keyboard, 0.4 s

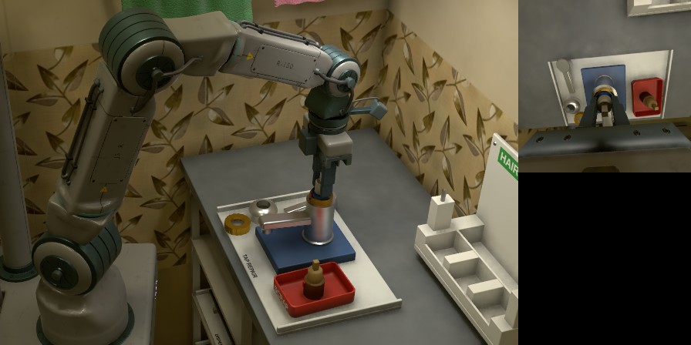R 137 868 1239, -1 100 0, 32 0 -95, 24. Camera 1853, 2 56 83, 100 -3 0

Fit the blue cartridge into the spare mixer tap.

> f7 x3
